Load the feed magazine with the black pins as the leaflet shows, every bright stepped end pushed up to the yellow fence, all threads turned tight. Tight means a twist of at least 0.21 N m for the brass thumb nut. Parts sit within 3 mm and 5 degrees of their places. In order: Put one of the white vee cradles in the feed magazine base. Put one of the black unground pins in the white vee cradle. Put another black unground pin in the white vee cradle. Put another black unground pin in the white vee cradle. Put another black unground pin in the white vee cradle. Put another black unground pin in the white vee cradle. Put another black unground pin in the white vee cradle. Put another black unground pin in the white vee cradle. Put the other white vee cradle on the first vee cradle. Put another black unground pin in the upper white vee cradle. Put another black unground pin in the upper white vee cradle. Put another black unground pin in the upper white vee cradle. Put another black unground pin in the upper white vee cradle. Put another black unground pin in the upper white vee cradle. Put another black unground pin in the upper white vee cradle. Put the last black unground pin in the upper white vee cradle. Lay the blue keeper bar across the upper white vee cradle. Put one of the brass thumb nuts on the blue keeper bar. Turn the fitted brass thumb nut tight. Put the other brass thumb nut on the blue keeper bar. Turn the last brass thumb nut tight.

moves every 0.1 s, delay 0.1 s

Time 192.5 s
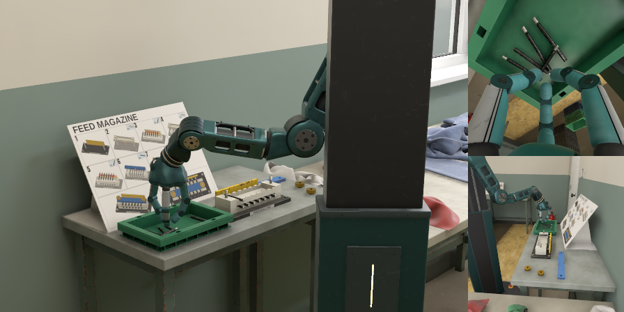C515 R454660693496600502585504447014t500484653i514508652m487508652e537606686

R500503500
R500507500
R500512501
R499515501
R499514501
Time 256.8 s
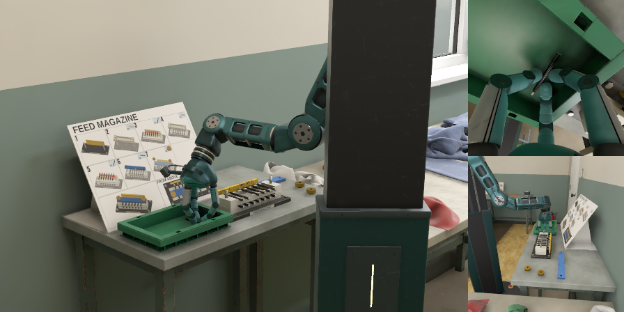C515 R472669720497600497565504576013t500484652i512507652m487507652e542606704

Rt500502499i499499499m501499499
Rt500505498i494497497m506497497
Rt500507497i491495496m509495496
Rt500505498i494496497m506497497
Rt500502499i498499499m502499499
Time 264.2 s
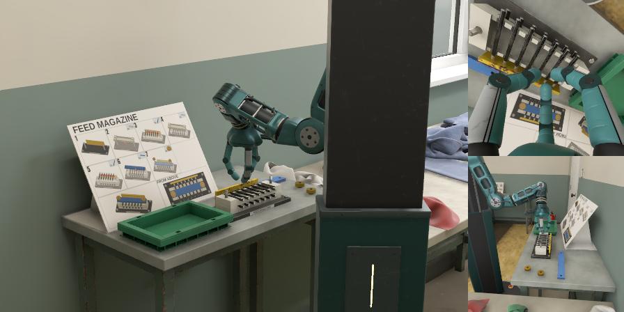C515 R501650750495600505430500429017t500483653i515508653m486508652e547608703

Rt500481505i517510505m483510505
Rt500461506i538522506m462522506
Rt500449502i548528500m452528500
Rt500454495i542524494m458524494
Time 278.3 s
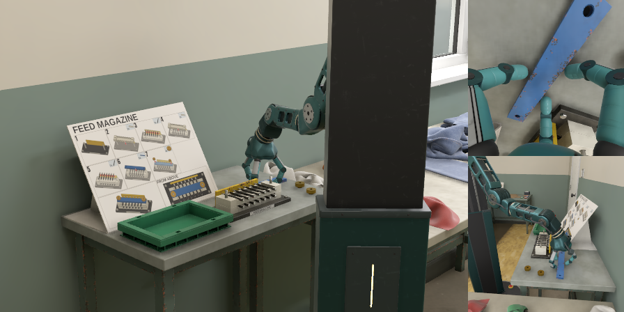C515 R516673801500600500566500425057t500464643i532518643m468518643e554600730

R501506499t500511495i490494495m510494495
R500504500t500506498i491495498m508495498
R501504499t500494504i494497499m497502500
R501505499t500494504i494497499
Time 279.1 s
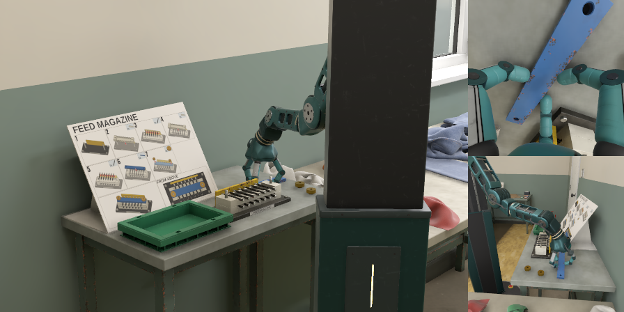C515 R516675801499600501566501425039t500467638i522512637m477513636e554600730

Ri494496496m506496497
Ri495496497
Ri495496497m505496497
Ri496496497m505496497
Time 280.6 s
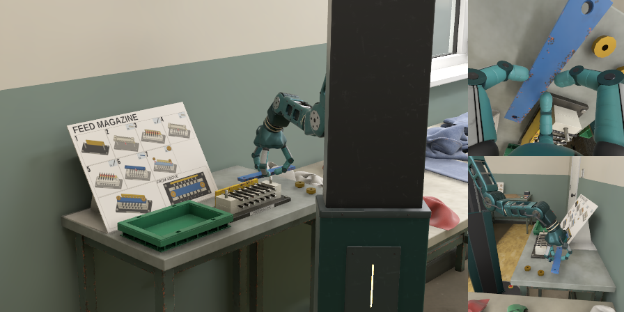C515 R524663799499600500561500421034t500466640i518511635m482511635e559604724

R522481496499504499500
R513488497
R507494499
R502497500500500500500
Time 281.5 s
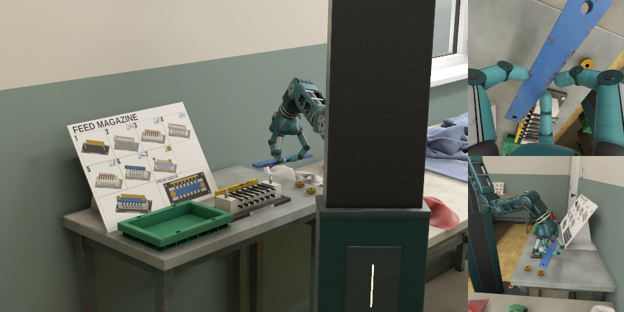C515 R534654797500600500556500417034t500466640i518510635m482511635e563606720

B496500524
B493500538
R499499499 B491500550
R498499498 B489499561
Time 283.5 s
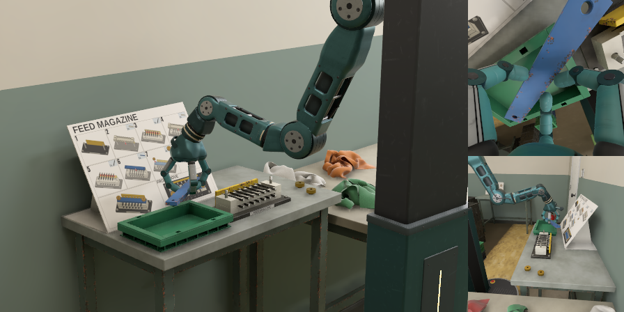C515 R466654726500600500596500473034t500466640i518510635m482510635e537606685

R500499500i497497498m503497498
Ri497497498m503497498
Ri497497498m503497498
Ri497497498m503497498
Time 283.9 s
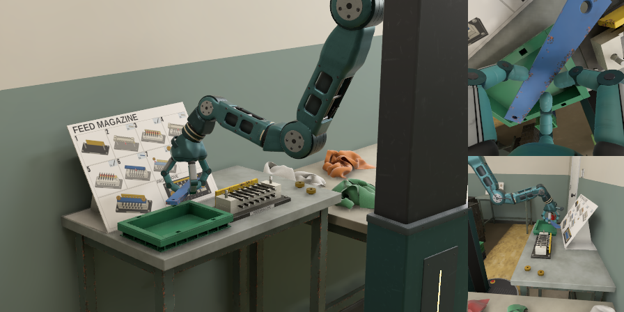C515 R466654726500600500596500473034t500465640i518510634m482510635e537606685

Ri498497498m503497498
Ri498497498m502497498
Ri498497498m502497498
R502499501i498497498m502496498
R506497503500502500500i498497498m502496498
R513496508500504500500i498497498m502496498
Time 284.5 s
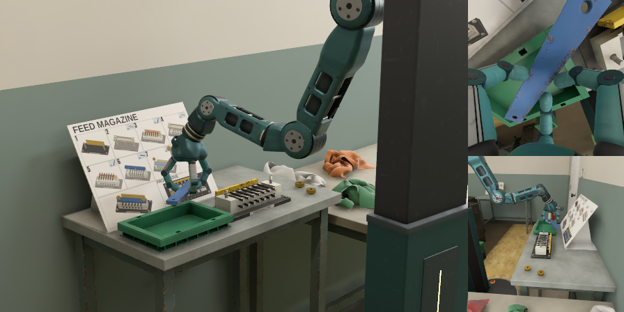C515 R466654726500600500596500473034t500465640i518510635m482510635e537606685

R521494514500506500500i498497498m502496498
R530493520500509500500i498497498m502496498
R537492525500511500500i498497498m502496498
R541493527500512500500i498497498m502496498
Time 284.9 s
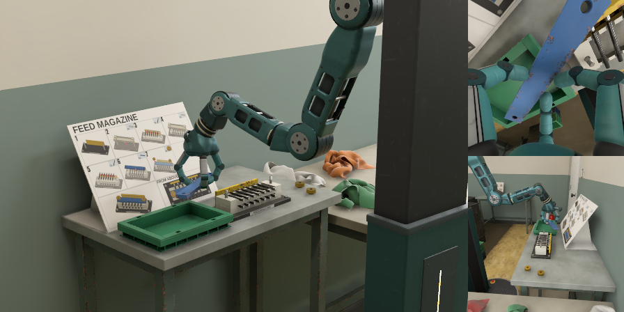C515 R476651733500600500593500463034t500465640i518510635m482510635e541608685

R543496528500513500500i498497498m502496498
R543499529500513499500i498497498m502496498
R543501529500513499500i498497498m502496498
R542502529500513499500i498497498m502496498
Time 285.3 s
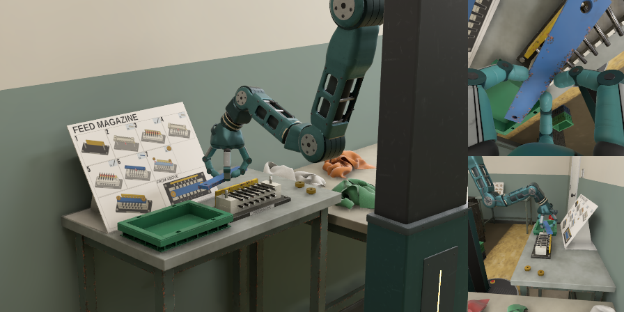C515 R493650744500600499585500447034t500465640i518510635m482510635e548609686

R540504527500513499500t500508496i499497499m502496498
R536506524500511499500i499497499m502496498
R529506519500509499500i499497499m502496498
R521505514500506499500i499497499m502496499
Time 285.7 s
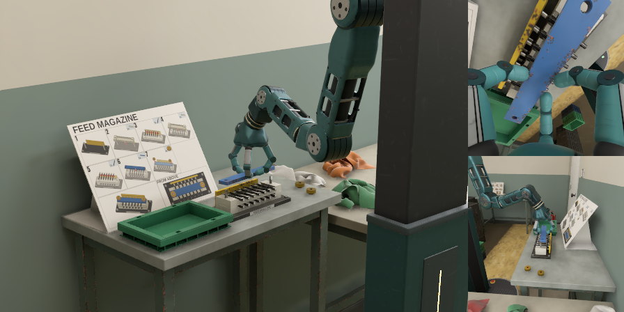C515 R509652755500600499574499433034t500466639i518510635m482510635e553610688

R512503508500503499500i499497499m502496498
R506501504i499497499m502496498
Ri499497499m502496498
Ri499497499m502496498
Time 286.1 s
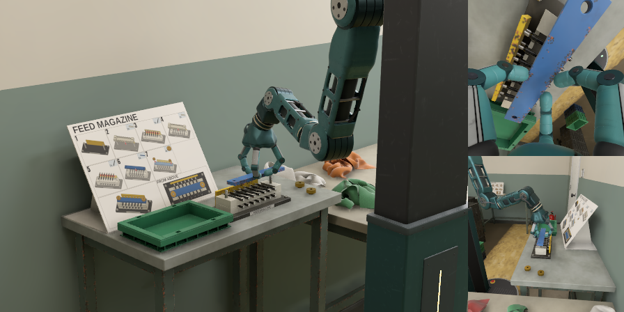C515 R514653758501600498572498430034t500466639i518510635m482510635e554609689

Ri499497499m502496498
Ri499497499m502496498
R498500498i499497499m502496498
R496500496i499497499m502496498
R493500493501500501500i499497499m502496498
R490501489502500501500i499497499m502496498
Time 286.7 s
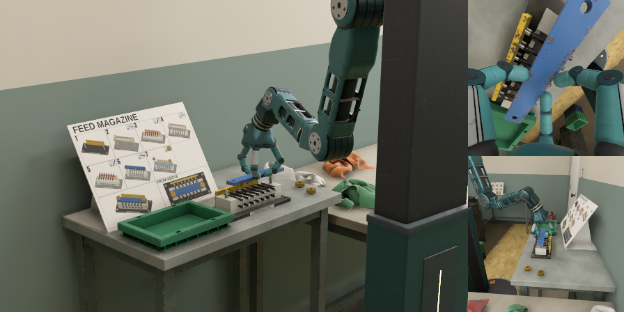C515 R513654758501600498572498430034t500466639i518510635m482510635e554609688

R489502488502500501500i499497499m502496498
R491504490i499496499m501496498
R494505494i499496498m501496498
R497506498500500501500i499496498m501496498
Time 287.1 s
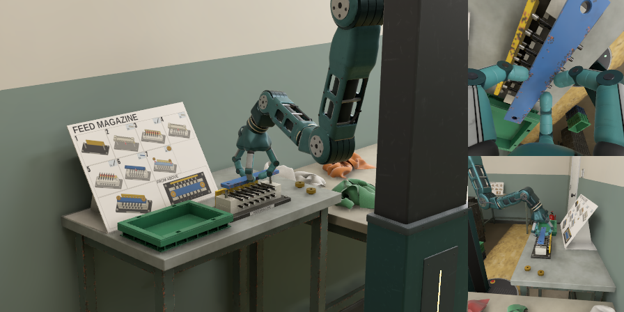C515 R509655753500600501572500430033t500466639i518510635m482510635e554610685

R499506500i499496498m501495498
R500506500i499497499m501495498
R500504500i499496499m501495498
R500502499i499496499m501495498
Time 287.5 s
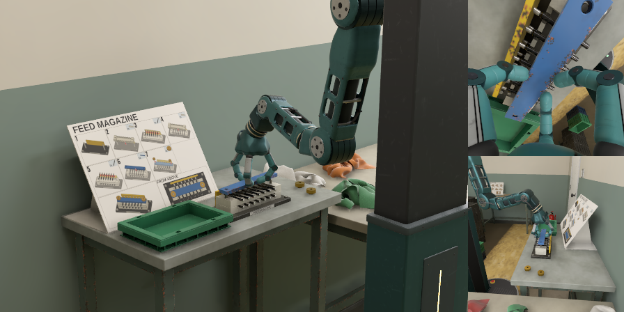C515 R508657753499600500572501430034t500466639i518510635m482510635e554611684

R500502500i499496499m501495498
R500501500i499496498m501495498
Ri499496498m501495498
Ri499496498m501495498
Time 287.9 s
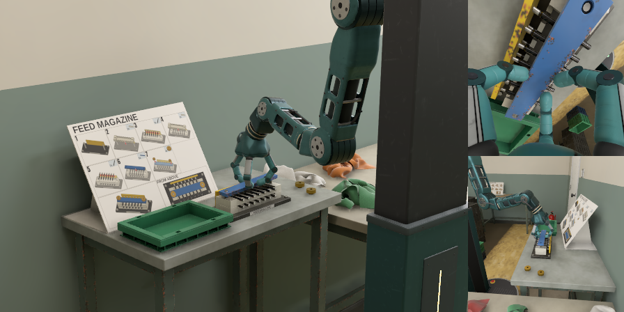C515 R508658753499600500572501430033t500466639i518510636m482510635e555611684

Ri499496498m501495498
R500500500i499496498m501495498
R500502500498500499500i500496498m501495498
R500504501496500498500i500496498m501495498
R500505501495500498500i500496498m501495498
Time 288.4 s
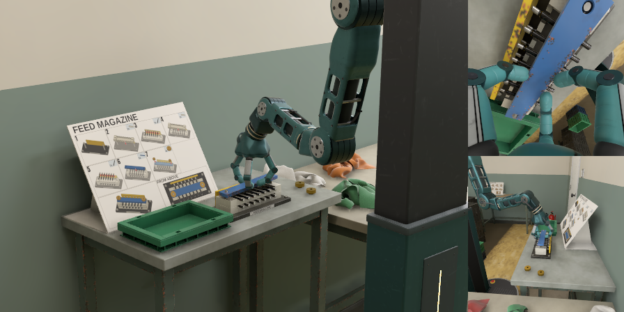C515 R508659753500600499572499430034t500466639i518510635m482510635e554610684

R500505501496500499500i500496498m501495498
R500504500i500496499m501495498
R500502500i499496499m501495498
R500501500500500500500t500507498i496498497m504498497
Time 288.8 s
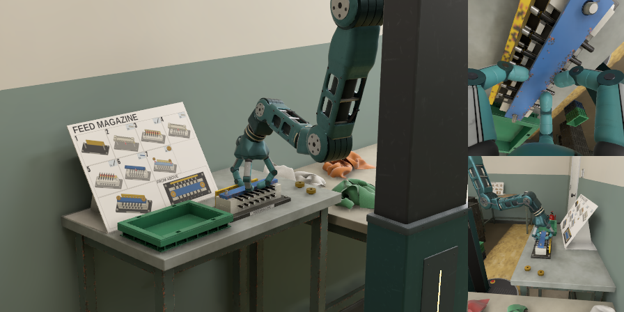C515 R508661753502600494572495430034t500466639i518510635m482510635e553610687

hold
R500499500
hold
R500500500t500504498i498499498m502499498
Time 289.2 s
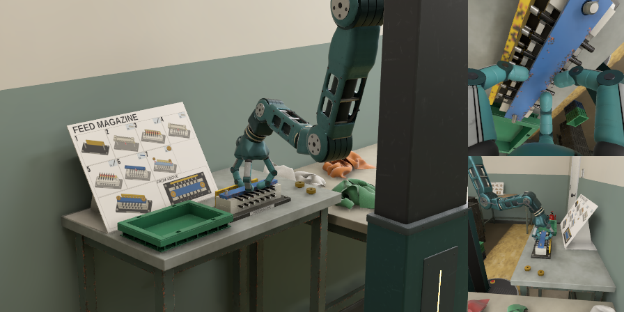C515 R508661753502600494572495430034t500466640i518510635m482510635e553610687

Rt500501500i499500500m501500500
Rt500499501i501501500m499501500
Ri502501500m498501500
Rt500498503i503501500m497501500
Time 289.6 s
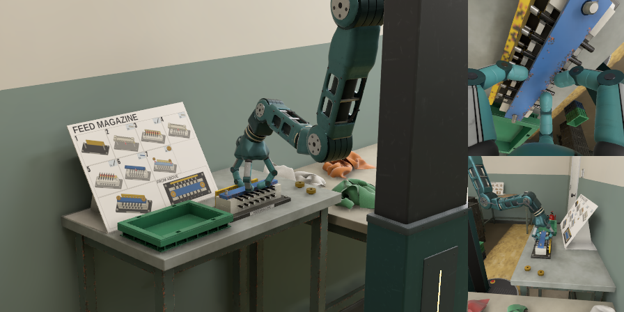C515 R508661753502600494572495430035t500464640i518511635m482511635e553610687

Rt500497505i503502500m497502500
Rt500495506i508505501m492505501
Rt500493506i509505504m491505504
Rt500495502
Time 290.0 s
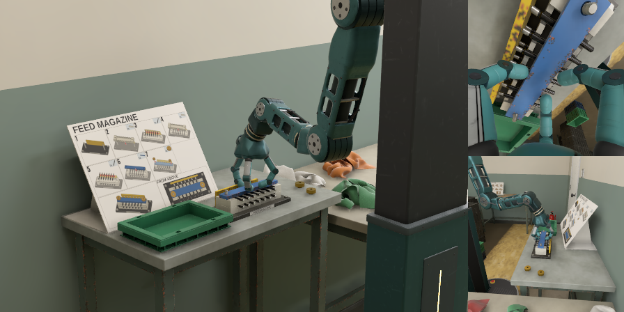C515 R508660753501600495572495430044t500464644i524514636m476514636e553610687

Rt500496500
Rt500499497
Rt500498498
Rt500494501
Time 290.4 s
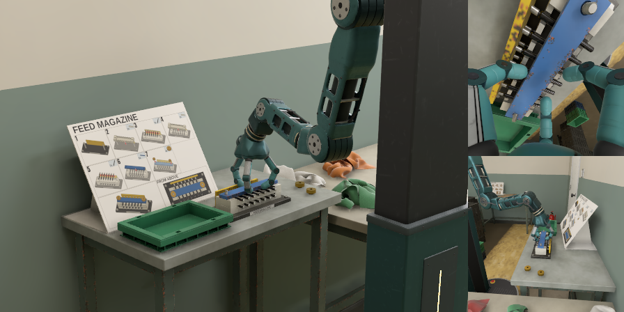C515 R508661753501600494572495430052t500463642i529517639m471517639e553610687

Rt500496500
Rt500498500
R499500501
Rt500501500
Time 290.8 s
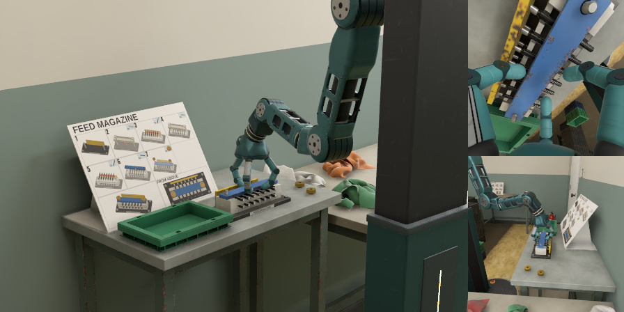C515 R508661753501600494572495430054t500461641i529517639m471517639e553610687

R498497502t500501501
R499494501t500501503
R500490500t500502502
R500489499501500500500t500503499
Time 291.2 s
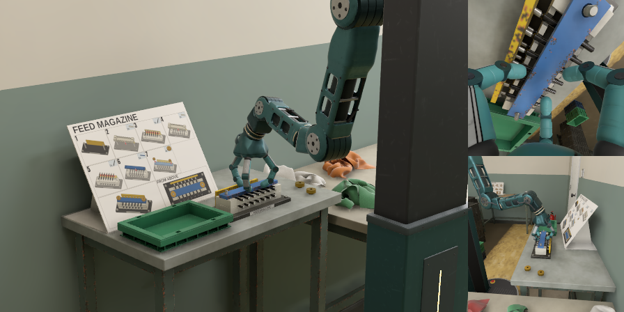C515 R508659753502600494572495430053t500462643i529517639m471517639e552609688

R500487500503501501500t500503497
R500488500503500501500t500502496
R500491499503500501500
R500494499503500501500
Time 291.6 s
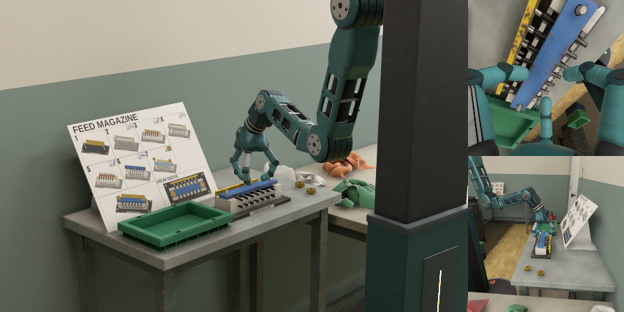C515 R508654753501600498571498430051t500465640i529517639m471517639e553610687

hold
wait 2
Rt500499502i502501502m498501502
Rt500490508i510506509m490506509
Rt500476513i526515514m474515514
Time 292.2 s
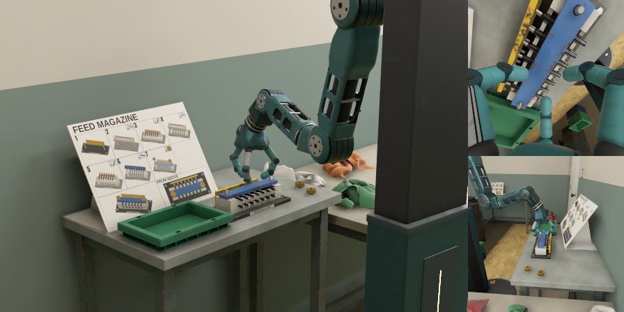C515 R508653753500600500571500430052t500465640i529517639m470517639e554610686

Rt500461511i534520511m466520511
Rt500467505i531518504m469518504
Rt500480501
Rt500490499i509505499m491505499
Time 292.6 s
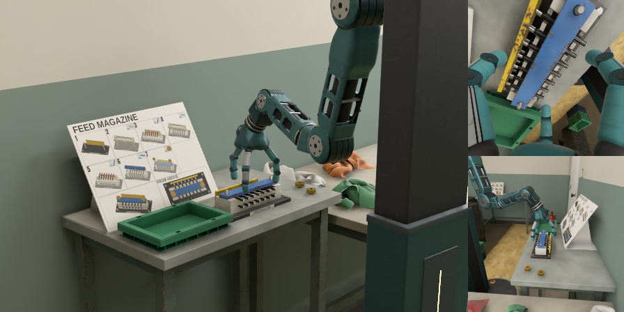C515 R508653753500600500571500430130t500427654i564537654m436537654e553610686

Rt500493499
hold
hold
Rt500501500
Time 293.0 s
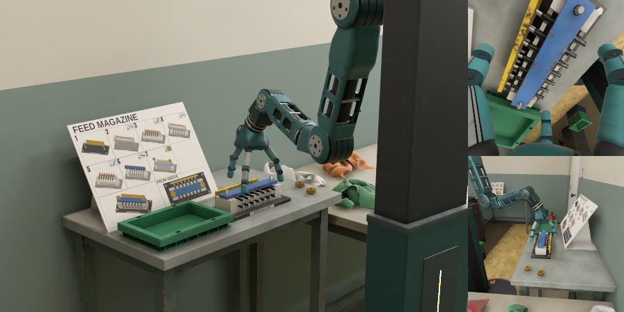C515 R508653753500600500571500430148t500415653i573542653m427542653e553610686

R501500501t500508500i496498500m504497500
R503499503500501500500t500513500i491495500m509495500
R507498506500502500500t500511500i491495500m509495500
R513496509500503500500t500508499i491495499m509495499
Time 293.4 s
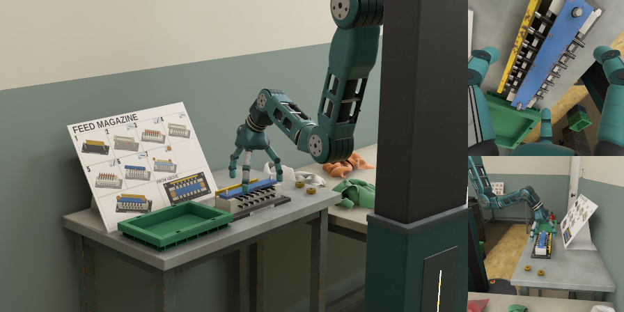C515 R508653754500600500571500429135t500426653i566538653m434538653e554610686

R518494513500504500500t500505500i491495500m509495500
R522493516500506500500t500505500i491495500m509495500
R524494518500506500500t500505500i490494500m510494500
R525496518500506499500t500507500i491495500m509495500
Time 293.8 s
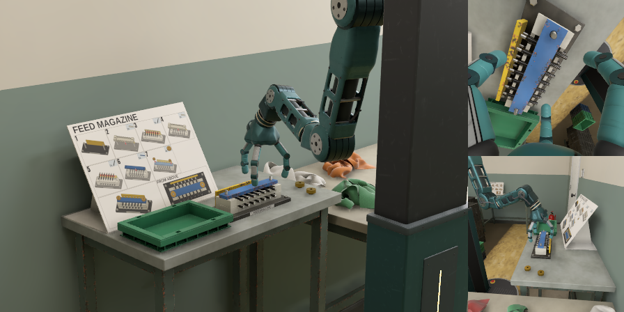C515 R516651759500600500566500425113t500433653i555532653m445532653e555610688

R525498518500506499500t500507500i491495500m510494500
R525499519500507500500t500508500i490494500m510494500
R525499519500507500500t500508500i490494500m510494500
R525499519500506500500t500508500i490494500m510494500
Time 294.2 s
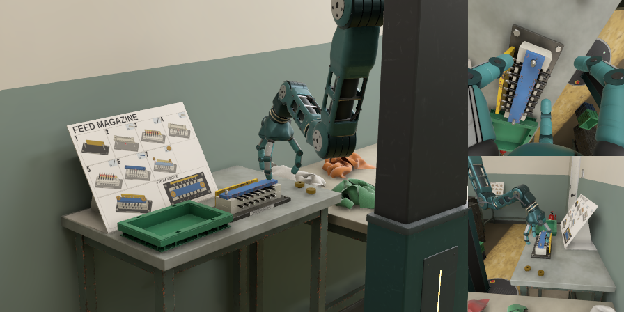C515 R526650767500600499559500419088t500443652i544525653m457525653e556609692

R525500518500506499500t500508500i489494500m511494500
R525501518501507499500t500510500i489494500m511494500
R525503518501507500500t500512500i489494500m510494500
R524506517500506500500t500512500i495497500m505497500
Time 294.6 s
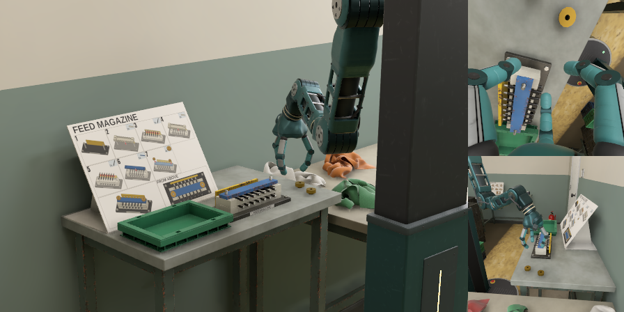C515 R537650775500600500551500414061t500454653i531518653m469518653e558608696

R522509517500506500500t500512500i496498500m504498500
R521513515500506499500t500502500i497498499m503499499
R520516514501506499500t500503499i493496498m507496498
R518517513501505500500t500504500i499500500m501500500
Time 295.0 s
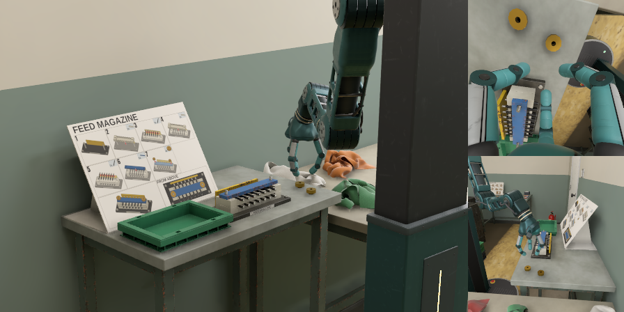C515 R546655781500600499543499410046t500465653i525515652m475515652e561606700

R515515511500504500500
R512512508t500504501
R508508506t500502500
R505505503
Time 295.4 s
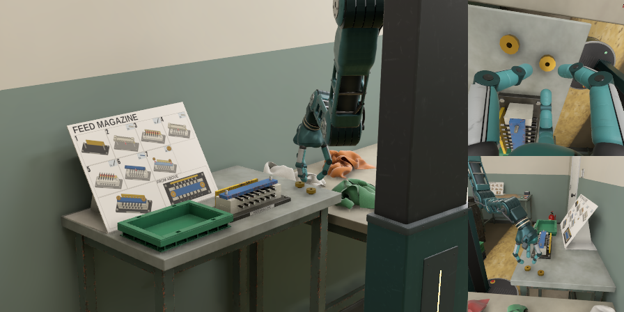C515 R552660785500600499539499408041t500470653i525514653m475514653e562605704

R502502502
hold
hold
hold
R500504499
